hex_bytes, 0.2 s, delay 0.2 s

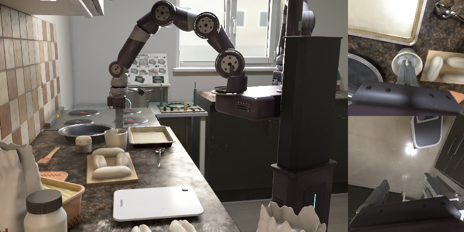R 544 235 1689, 1 100 2, -84 2 -53, 94. L -218 305 1326, -2 100 0, 16 0 -99, 0. Base. Camera 407, 0 20 98, 100 0 0

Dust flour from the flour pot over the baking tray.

7FF7FC8028008008000089BE73E815800800800FFF800800800
